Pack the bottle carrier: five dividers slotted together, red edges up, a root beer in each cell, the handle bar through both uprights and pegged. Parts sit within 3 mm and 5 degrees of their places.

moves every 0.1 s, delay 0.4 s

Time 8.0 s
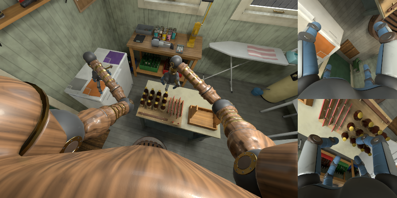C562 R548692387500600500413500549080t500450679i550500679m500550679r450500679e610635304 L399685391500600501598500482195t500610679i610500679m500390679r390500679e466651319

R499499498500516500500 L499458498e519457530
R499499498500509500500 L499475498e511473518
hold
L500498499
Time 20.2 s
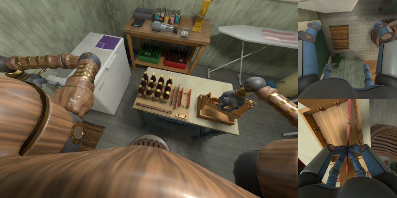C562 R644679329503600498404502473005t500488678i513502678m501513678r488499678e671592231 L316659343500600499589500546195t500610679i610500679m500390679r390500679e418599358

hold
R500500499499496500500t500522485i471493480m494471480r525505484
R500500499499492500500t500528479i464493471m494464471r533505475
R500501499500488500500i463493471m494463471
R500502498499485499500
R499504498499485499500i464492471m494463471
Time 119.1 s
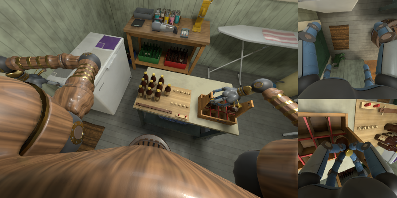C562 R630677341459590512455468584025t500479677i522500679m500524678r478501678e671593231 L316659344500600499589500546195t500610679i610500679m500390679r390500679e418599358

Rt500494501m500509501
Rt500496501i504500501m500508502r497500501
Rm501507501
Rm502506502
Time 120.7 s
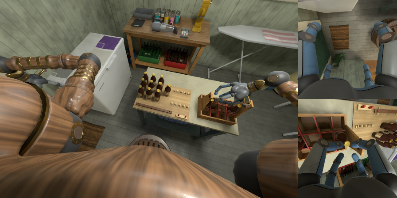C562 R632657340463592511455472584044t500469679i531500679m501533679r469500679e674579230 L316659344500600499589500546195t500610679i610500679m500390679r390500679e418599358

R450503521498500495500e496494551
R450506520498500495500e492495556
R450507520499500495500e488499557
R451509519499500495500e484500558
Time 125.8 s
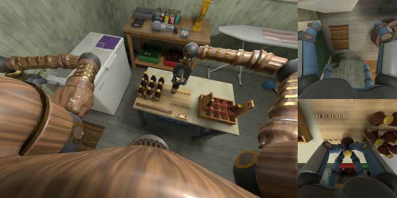C562 R565661375500600500449500586020t500481678i520500679m500520678r480499679e647568309 L317659343500600499589500546195t500610679i610500679m500390679r390500679e419599357

R551488494e517493474
R551488494t500522486r537502474e515492475
R551487494e514490475
R550489493e513492474
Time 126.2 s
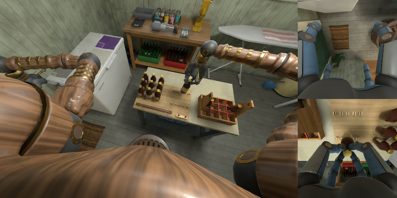C562 R587657373499600500449500586020t500481678i520500679m500520678r480499679e658565296 L316660343500600499589500546195t500610679i610500679m500390679r390500679e418600357

R550488491e512493474
R549490486500500499500e511496474
R547493481e511495471
R545496476e511497468
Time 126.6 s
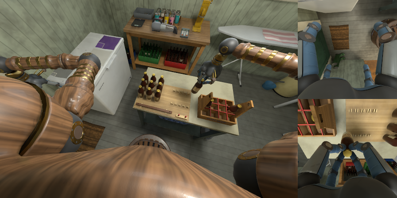C562 R610652371499600499449500586020t500481678i520500679m500520678r480499679e665560282 L316660343500600499589500546195t500610679i610500679m500390679r390500679e418599357

R543497472e510497466
R541498468e509496464
R539499465e508500462
R535499462i464500475r537503473e506497463
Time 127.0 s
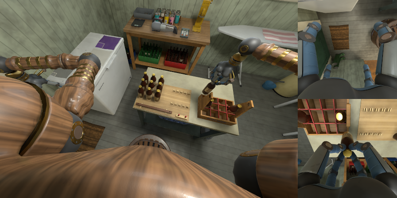C562 R631649365500600500449500586020t500481678i520500679m500520678r480499679e671558267 L316660343500600499589500546195t500610679i610500679m500390679r390500679e418599357

R529502459e505500460
R524505458e503502461
R520510461e501501467
R512514474
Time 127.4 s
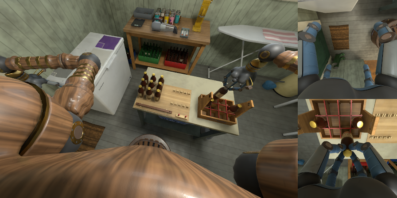C562 R649649351500600500449500586020t500481678i520500679m500520678r480499679e675557249 L316659343500600499589500546195t500610679i610500679m500390679r390500679e418599357

R504513489
R500508498
R500502500
R499498499
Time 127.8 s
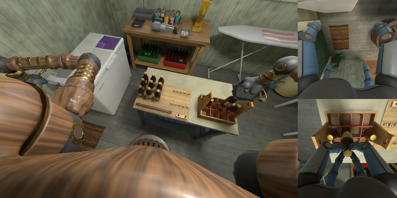C562 R660653335500600500449500586020t500481678i520500679m500520679r480500679e676557234 L316659343500600499589500546195t500610679i610500679m500390679r390500679e418599358

hold
hold
hold
hold
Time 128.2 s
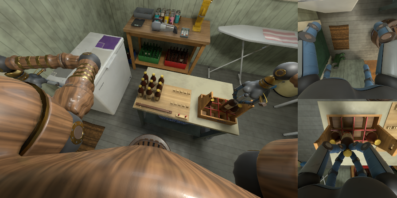C562 R661656333500600499449501586020t500481678i520500679m500520679r480500679e676559233 L316659343500600499589500546195t500610679i610500679m500390679r390500679e418599358

R498497499
hold
hold
R499498499
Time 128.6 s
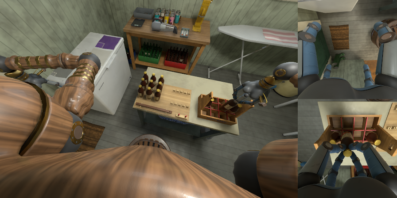C562 R661656333500600499449501586020t500481678i520500679m500520679r480500679e676559233 L316659343500600499589500546195t500610679i610500679m500390679r390500679e418599358

hold
R500502499r537504473
R500508500501500501500
R500514500
R500518499
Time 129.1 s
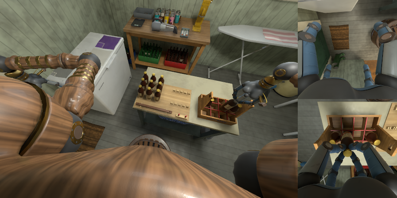C562 R660656333500600499449501586020t500481678i520500679m500520679r480500679e676559233 L316659343500600499589500546195t500610679i610500679m500390679r390500679e418599358

R500518499e500510505
R499518499e499510506
R499518499e499513507
R499519498e499513506
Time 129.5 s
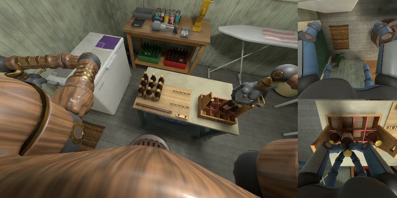C562 R661662333499600500449499586020t500481678i520500679m500521679r480500679e676564233 L316659343500600499589500546195t500610679i610500679m500390679r390500679e418599358

R498519498e499514505
R500513500e499510505
R499509499e499507506
R499503498e500501503
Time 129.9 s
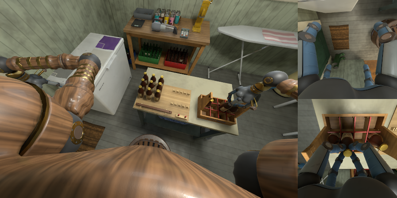C562 R661671334499600500449499586020t500481678i520500679m500521679r480500679e676569235 L316660344500600499589500546195t500610679i610500679m500390679r390500679e418599358

hold
hold
hold
R500502499t500511494i480501489m500480489r520502489
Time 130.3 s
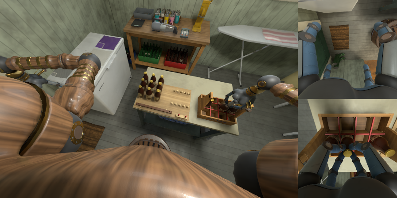C562 R661678333499600500449499586020t500481677i520500679m500520678r480500679e675573235 L316660343500600499589500546195t500610679i610500679m500390679r390500679e418599358

Rt500501500i499500500m500499500r501500500
R499501499t500499500i501500500m500501500r499500500
Rt500499500i501500500m500501500r499500500
Rt500498499i501500499m500501499r499500499
Rt500498499i502500499m500502499r498500499
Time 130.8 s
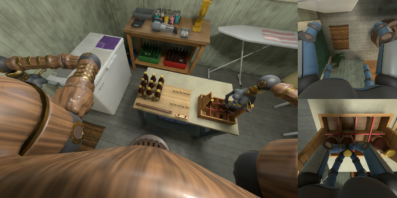C562 R661678334499600500449499586021t500480678i520500679m500521679r480500679e675572236 L316659344500600499589500546195t500610679i610500679m500390679r390500679e418599358

Rt500491500i510500499m500509499r491500499
Rt500491501i511500500m500508500r490500500
Rt500494501i507500500r493500500
Ri502500501m500502501r498500501
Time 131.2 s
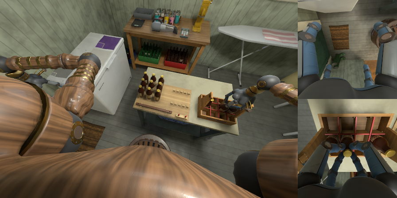C562 R661678333499600500449499586026t500478678i522500679m500523679r477500679e675572236 L316659344500600499589500546195t500610679i610500679m500390679r390500679e418599358

hold
hold
hold
hold
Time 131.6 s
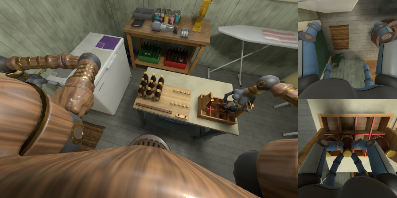C562 R660678333499600500449499586042t500469679i531500679m500531679r469500679e675572235 L316659343500600499589500546195t500610679i610500679m500390679r390500679e418599358

R500492499
R499480499
R493469500
R482461503e501479506
R472457505e501476511
R466459507e501478514
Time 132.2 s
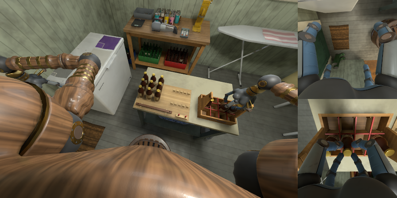C562 R661676333499600500449499586042t500469679i531500679m500531679r469500679e675572235 L316659343500600499589500546195t500610679i610500679m500390679r390500679e418599358

R461465508e500483519 Le501501501
R456470510e499483524
R452481510e498493529
R450490510e497498533
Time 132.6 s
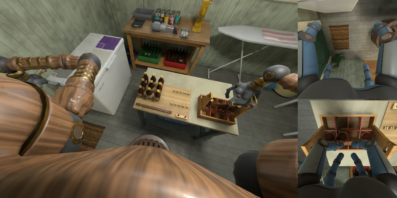C562 R650657336500600501449499586042t500469679i531500679m500531679r469500679e676561237 L316660343500600499589500546195t500610679i610500679m500390679r390500679e418599358

R448498511e496503537
R447501511e494505541
R447504510e491507544
R448505510e488509546
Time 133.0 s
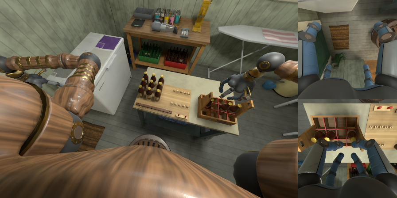C562 R629647340500600500449500586042t500469679i531500679m500531679r469500679e675555248 L316659344500600499589500546195t500610679i610500679m500390679r390500679e418599358

R449505511e487509545
R448506510
R448508510
R449508510500500500500e478512548
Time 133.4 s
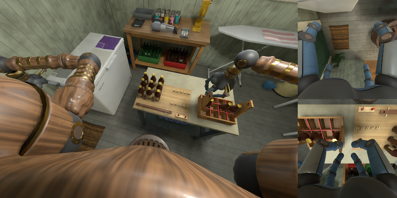C562 R605649345500600500449500586042t500469679i531500679m500531679r469500679e671557266 L316659343500600499589500546195t500610679i610500679m500390679r390500679e418599358

R449507510e475509548
R448508510e474512545
R449508510e470512544
R449507510
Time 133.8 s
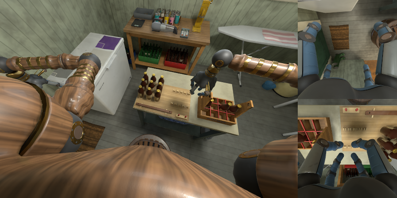C562 R582653350500600500449500586042t500469679i531500679m500531679r469500679e663563287 L316660343500600499589500546195t500610679i610500679m500390679r390500679e418599358

R449507510
R449508510e462513539
R450508511e460510537
R449508510e459511534
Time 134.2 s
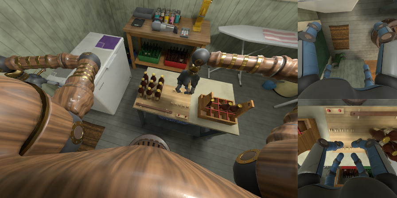C562 R559656355501600499449501586042t500469679i531500679m500531679r469500679e650567307 L316660343500600499589500546195t500610679i610500679m500390679r390500679e419599357

R451510509e459513530
R455515509e459516526
R467519506e468516518
R484520502e483513508
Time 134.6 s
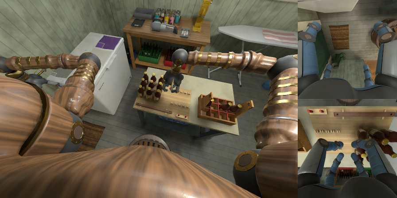C562 R536660359501600499449501586042t500469679i531500679m500531679r469500679e632572323 L317660343500600499589500546195t500610679i610500679m500390679r390500679e419599357

R496515499
R501507498
hold
hold
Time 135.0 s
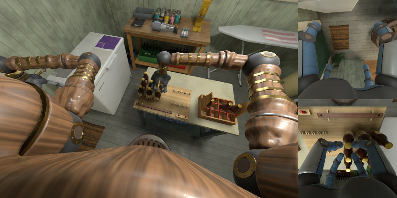C562 R521668362501600499449501586042t500469679i531500679m500531679r469500679e619577331 L317660343500600499589500546195t500610679i610500679m500390679r390500679e420599357

R501499499500500500500
R501505500t500504500i494500500m500495500r506500500
R502517500
R502520499500500501500t500504501i494500500m500494500r506500500
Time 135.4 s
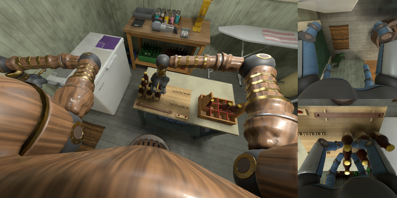C562 R521670362500600500449500586042t500469679i531500679m500531679r469500679e618579331 L317660343500600499589500546195t500610679i610500679m500390679r390500679e419599357

R501514498t500504500i494500499m500494499r506500499
R501506498t500505500i494500500m500494500r506500500
Rt500506500i494500500m500495500r506500500
Rt500505500i495500500m500495500r500501500
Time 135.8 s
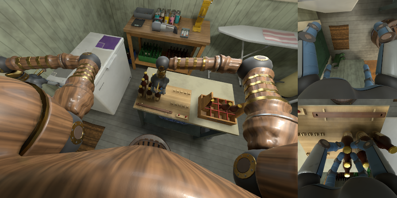C562 R521676362500600499449501586034t500473679i526500679m500526679r474500679e618583330 L317660343500600499589500546195t500610679i610500679m500390679r390500679e419599357

Rt500503500i500500499m500500499
R501500499t500509495i485500492m500485492r517500491
Rt500516489i474500484m500474484r529500483
Rt500517489i472500483m500472483r530500482
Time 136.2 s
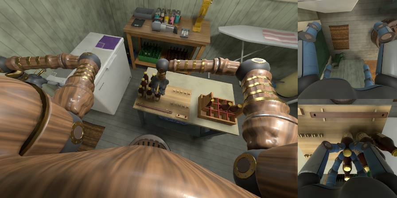C562 R521678362499600499449500586024t500479680i521500680m500522680r477500680e618584330 L317660343500600499589500546195t500610679i610500679m500390679r390500679e419599357

Ri473501484r528500483
hold
hold
R501492499
R501481499e501489502
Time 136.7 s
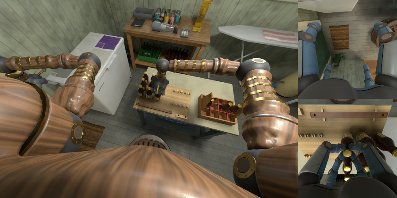C562 R521678362499600499449500586021t500480678i520499679m501520678r480500679e618584330 L317660343500600499589500546195t500610679i610500679m500390679r390500679e419599357

R509470495t500519489i470501481m499471482r531500481e509480499
R521464488t500521487i467501478m499468479r534500478
R533469482t500524485i464502475m498465476r537500475
R542480478500500500500
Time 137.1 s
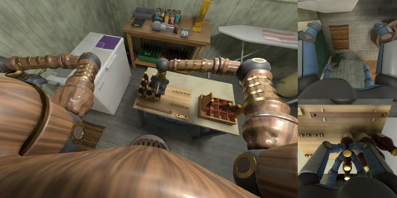C562 R521676362499600499449500586020t500480678i520499679m501520678r480500679e618583330 L317660343500600499589500546195t500610679i610500679m500390679r390500679e419599357

R547488475e538489471
R547490475t500523485e538487468
R546490475e537488465
R547489475e535488462
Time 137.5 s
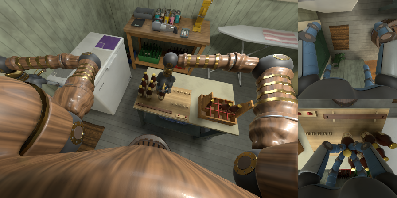C562 R535663356499600500449499586020t500481678i520499679m501520678r480500679e633574322 L317660343500600499589500546195t500610679i610500679m500390679r390500679e419599357

R547489475e534487459
R547490475e531487457
R547490475e528487455
R547490475e527488451
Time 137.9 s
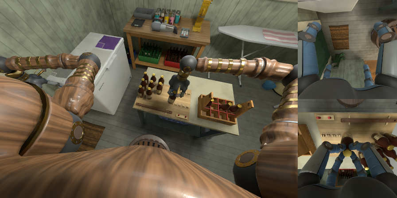C562 R555659345499600500449499586020t500481678i520499679m501520678r480500679e650569306 L316660343500600499589500546195t500610679i610500679m500390679r390500679e418599357

R547490475e524486450
R547490475e521484449 Le501500500
R547490475e517484447 Le502501500
R546489475500499499500e514485445
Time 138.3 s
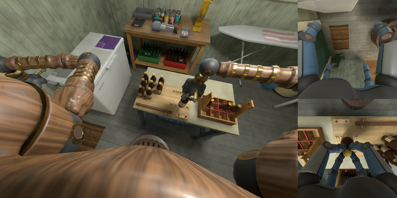C562 R576654335499600500449499586020t500481678i520499679m501520678r480500679e665563284 L316659343500600499589500546195t500610679i610500679m500390679r390500679e418599358

R546490476e510486446
R547491478e506485448
R549493481i464503474m497465475r536498475e503486450
R551495485e500490455
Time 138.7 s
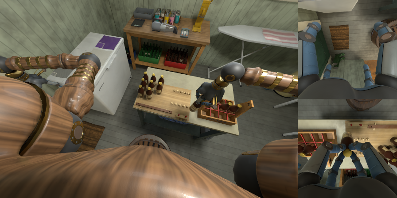C562 R596651325500600500449499586020t500481678i520499679m501520678r480500679e674556258 L316659343500600499589500546195t500610679i610500679m500390679r390500679e418599358

R551497491e499493463
R552498496e497494475
R546499508e499498491
R537501526e501504515
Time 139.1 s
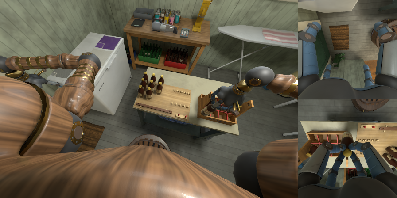C562 R618648317500600500448500586020t500481678i519499678m501520678r480500679e676551234 L316659344500600499589500546195t500610679i610500679m500390679r390500679e418599358

R526504539e502508535
R517508545e502511542
R509512536e500512538
R503515519e500513522
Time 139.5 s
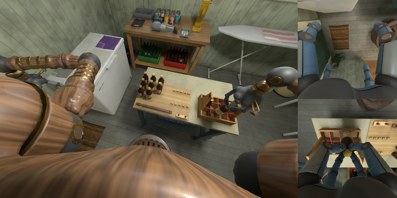C562 R637649320499600500448500586020t500481678i519499678m501520678r480500679e675550226 L316659344500600499589500546195t500610679i610500679m500390679r390500679e418599358

R500511505e500509510
R499503499
hold
hold
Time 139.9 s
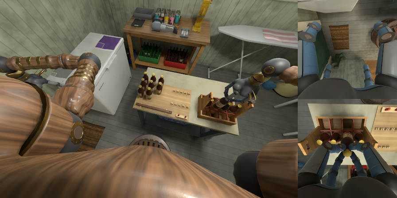C562 R644655336499600499448500586020t500481678i519499678m501520678r480500679e676556240 L316659343500600499589500546195t500610679i610500679m500390679r390500679e418599357

hold
hold
hold
R499498499
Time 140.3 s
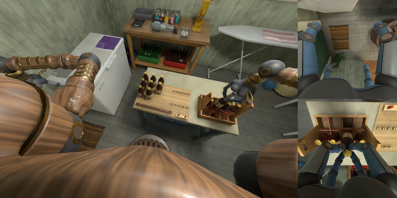C562 R644657337500600500448500586020t500481678i519499678m501520678r480500679e676556242 L316659343500600499589500546195t500610679i610500679m500390679r390500679e418599358

hold
Ri464504475m497465475
R500498500
hold
R499499499
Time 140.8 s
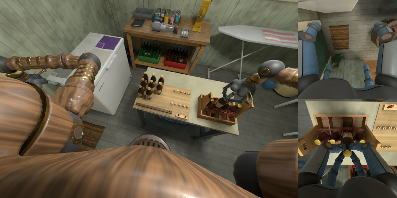C562 R644657337500600500448500586020t500481678i519499678m501520678r480500679e676557242 L316659343500600499589500546195t500610679i610500679m500390679r390500679e418599358

R499505498
R500513499500500501500
R501517499
R501518499501500500500
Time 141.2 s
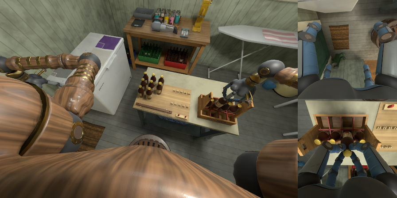C562 R644657337500600500448500586020t500481678i519500678m501520678r480500679e676557242 L316659343500600499589500546195t500610679i610500679m500390679r390500679e418599358

R500519499501500500500
R499519498e499512506
R499518498e499511506
R500517499e499511506
